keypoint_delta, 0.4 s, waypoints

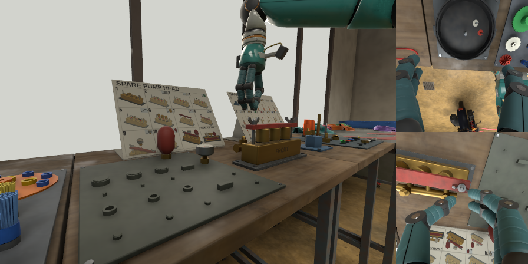R 144 -28 462, 0 100 0, -67 0 -75, 19, tips 0 -18 145, 12 17 146, -12 18 146. L -576 -60 -107, 0 100 0, 82 0 57, 126, tips 0 75 145, 12 -74 147, -12 -74 147. Base. Head -34 6. Camera 133, 0 10 99, 100 0 0

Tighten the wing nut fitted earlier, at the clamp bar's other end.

R500504500497500497503500503t500499500i500500500m500499500 L500500500500500501500501501 B500500500
